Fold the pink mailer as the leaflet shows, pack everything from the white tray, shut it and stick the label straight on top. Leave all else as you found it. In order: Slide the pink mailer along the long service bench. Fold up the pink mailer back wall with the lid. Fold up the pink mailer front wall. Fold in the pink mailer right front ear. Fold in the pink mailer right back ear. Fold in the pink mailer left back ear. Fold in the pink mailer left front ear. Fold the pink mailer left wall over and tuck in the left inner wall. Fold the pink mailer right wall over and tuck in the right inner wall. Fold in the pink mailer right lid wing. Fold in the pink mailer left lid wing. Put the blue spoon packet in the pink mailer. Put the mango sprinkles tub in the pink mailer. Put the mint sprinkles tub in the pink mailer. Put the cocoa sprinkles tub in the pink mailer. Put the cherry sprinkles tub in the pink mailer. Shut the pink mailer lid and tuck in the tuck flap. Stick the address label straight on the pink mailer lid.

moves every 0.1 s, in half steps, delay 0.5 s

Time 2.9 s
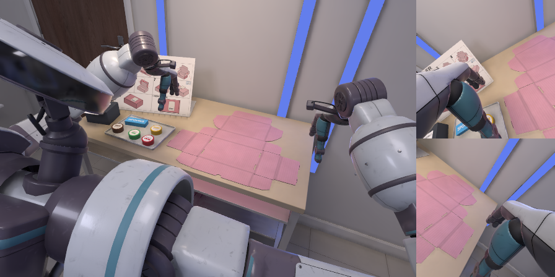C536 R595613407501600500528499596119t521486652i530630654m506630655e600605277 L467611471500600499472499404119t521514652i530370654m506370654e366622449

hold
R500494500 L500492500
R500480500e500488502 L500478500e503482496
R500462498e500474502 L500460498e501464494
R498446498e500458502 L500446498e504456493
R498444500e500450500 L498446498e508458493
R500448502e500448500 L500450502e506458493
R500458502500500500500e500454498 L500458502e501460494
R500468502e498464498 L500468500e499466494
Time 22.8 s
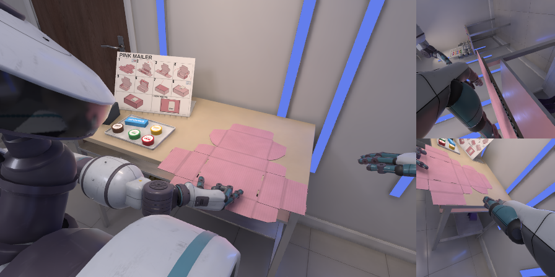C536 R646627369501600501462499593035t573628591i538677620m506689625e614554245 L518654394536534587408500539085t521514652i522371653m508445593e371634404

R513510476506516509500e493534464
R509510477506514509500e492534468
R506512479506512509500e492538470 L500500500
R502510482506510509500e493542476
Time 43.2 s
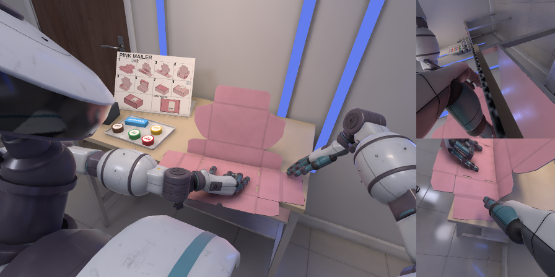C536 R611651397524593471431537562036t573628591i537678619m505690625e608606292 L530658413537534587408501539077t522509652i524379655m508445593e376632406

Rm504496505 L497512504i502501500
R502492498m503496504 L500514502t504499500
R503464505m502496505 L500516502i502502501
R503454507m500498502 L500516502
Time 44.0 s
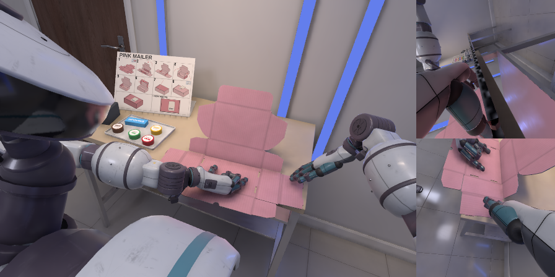C536 R611649389524593471431537563035t573628591i537678619m508688627e611605282 L529659413547533581413501550074t521508652i523383656m508445593e371626408

Lt505499500i504495499
L502514502
Li505496500
R504504503 Lt506499501
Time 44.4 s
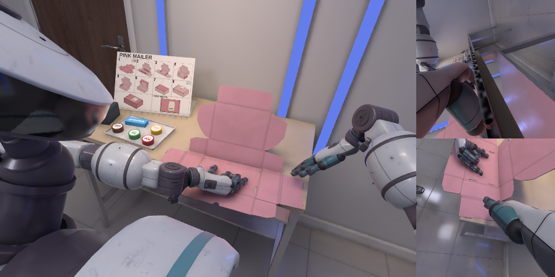C536 R611644390524592471431538562035t573628591i537678619m506689627e611604284 L529659413547533581413501550073t521508652i521383656m508445593e371626408

Li505497500
R504504503 Li505498500
Li505497500
hold
Li506497500
Lt505499500i506496499
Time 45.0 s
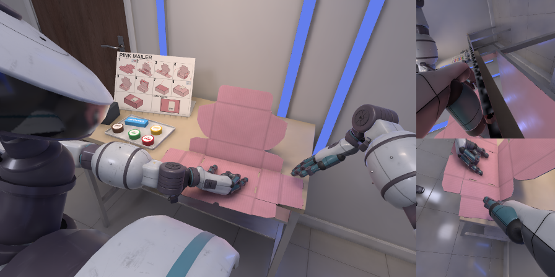C536 R612644390524592470431538562035t573628591i537678619m506689626e611604284 L529659413547534581413501550073t521507652i521381655m508445593e371626408

hold
Li505497500
Li505499501
Lt505499501i506499501
Lt505500501
L500514500500502502500t505499501i506497500
R502504500 L500514502t505499500
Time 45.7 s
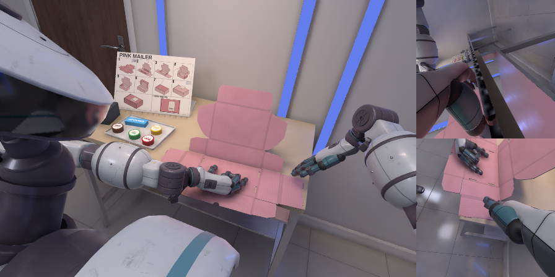C536 R612644390524592470431538562035t573628591i537678619m506689626e611604285 L529659413547534582413501550073t521507652i522381655m508445593e371626408

R495520464510500510500 L502496502t505500500
R487538418524498523500e516496362 L500472502497502504500t505500500
R482546388531498529500 L493464505486498509500t504499501i504497500
R478542389532500531500 L480470508469494514500t499503500i498495499
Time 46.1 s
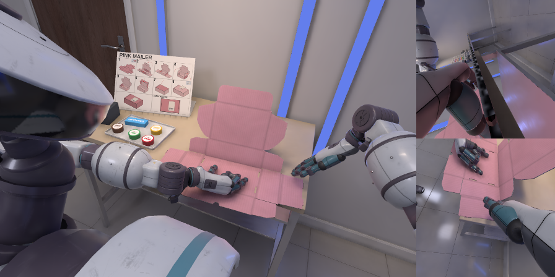C536 R612644390524592470431538562035t573628591i537678619m506689626e611604285 L529659413547533581413501550074t521508652i522382656m508445593e371626408

R474542399530500531500e497446346 L470480514458490516500t497506500i495493498
R471544406530498531500e492426361 L469486520456490517500t496506499i495494498
R468546408528498530500e488410379 L473486523456490517500
R456548405529500528500 L473486523451488518500
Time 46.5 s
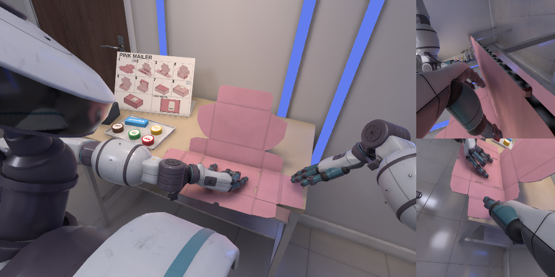C536 R609649380515597481428524565035t573628591i537678619m506689626e612604271 L529656414547536581413501550074t525507652i527379656m508445593e371624410

R439550412527502528500 L473486523448488522500i499499500
R416548433520504521500 L473488529446488522500t500501500e507412518
R399546454512506513500 L476492536446486522500e509424514
R388542468507506508500 L481498543446486522500e514442511
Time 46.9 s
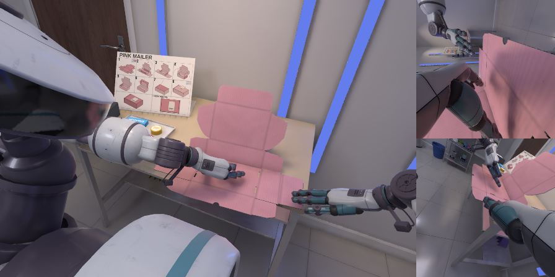C536 R602659359494600503425494565035t573628591i537678619m506689626e612593238 L522652416537562569410505544084t522513652i523372653m508445593e369608415

R383538474505506505500 L485502544446486522500e525468509
R382536486503504505500 L490506547447486520500e529490508
R384534500502504502500 L493510543452488516500e531506507
R385530523502502502500 L496520528469494510500e522510504
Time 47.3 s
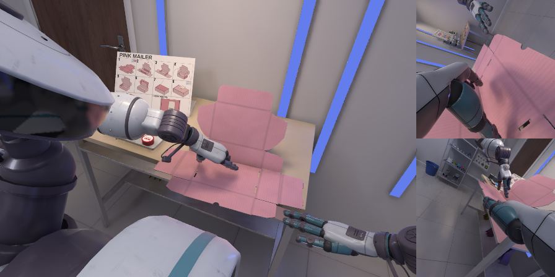C536 R587668344479596520429471564035t573628591i537678619m506689626e610575222 L516651420521587544406506533085t522514652i522372653m508445593e369591419

R389526542 L498528508e512516500
R396522556 L500532500
R406516566502496500500 L500528500
R427510587500490500500 L500520500
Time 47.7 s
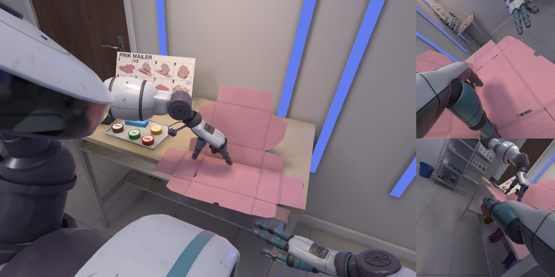C536 R562677340477594523432467566035t573628591i537678619m506689626e609572220 L512652428504600509403502522085t522514652i522372653m508445593e373583421

R452502600500488500500
R477498571500492500500 L498514502
Lt501498501i501497499
R500498502m499501499 L496514499500500500500
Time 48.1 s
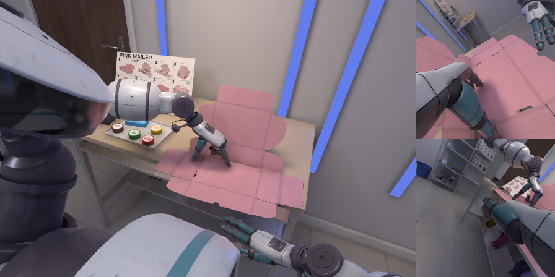C536 R539682349476594523433466566035t573628591i537678619m506689626e610589226 L512657430502600500402502521085t521515652i522372653m508445593e376586422

Li501497499
R502498502m499501498 Lt501498501
R504484501500498502500 L498518500i502497499
R506466499500496500500m499502498 L498520500t501497501i502496499
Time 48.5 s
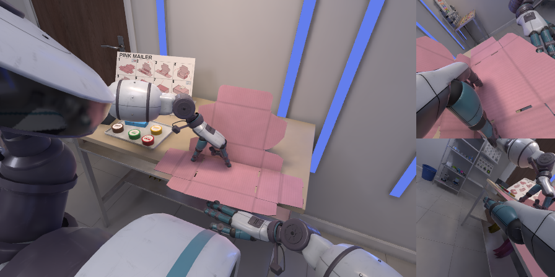C536 R530683365475594521428467561035t573628591i537678619m507689627e609610241 L512657430501600500402501521086t521515651i521372653m508445593e376587422

R506448499496498497500m499502498
R504436501495500495500m499502498
R506430511491500492500 L498522500
R510430520492500490500m498503496e512476523
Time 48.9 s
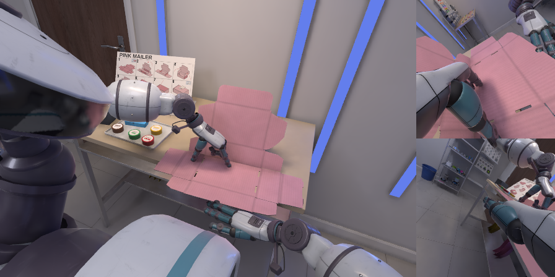C536 R530682365475594522428467561035t573628591i537678619m507688627e609610241 L512658430501600500402501520086t521515651i521372653m508445593e377587422

R514432531491502492500 Lt502496501
R514438540491502492500m498505494
R515450548491500492500m498506493 Li502499500
R518460553491500492500
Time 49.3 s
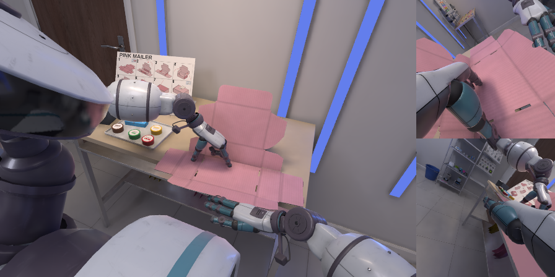C536 R531671364478596519426471561035t573628591i537678619m507688628e610605241 L512657430500600501402500520087t521515652i521369652m508445593e377587422

R521476557491502492500m497505494 Li502500500
R520490559492502490500
R518502553490502488500m495504495 Lt502496502i502501501
R515508548488502487500
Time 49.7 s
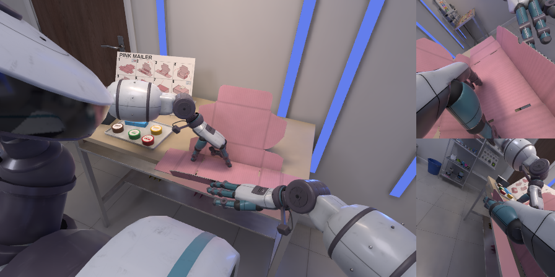C536 R534658370486598512424481563035t573628591i537678619m507688627e612602248 L512658430500600501402500520087t521514651i521369652m508445593e377587422

R512510539485504485500m494501498 Lt502495502
R511510535484504480500m495500499 Li502501501
R506510528484502480500m495499501
R505514524484502480500m493500500 Li502502501
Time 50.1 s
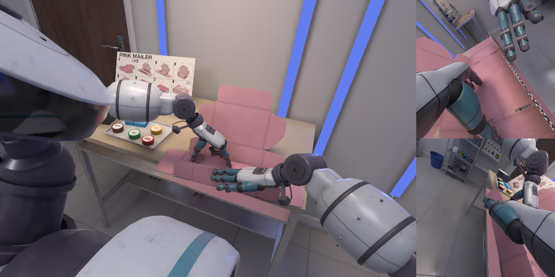C536 R538654381493600506423491563036t573628591i537678619m509691624e612607261 L512658430500600501402500520087t521515651i521369652m508445593e377587422

R502522521482504480500m491500500e491498562
R500528520480506479500m490498502 Lt503495502
R498530518480506479500m489496505 Lt505494502
R500532512479506481500m488494508
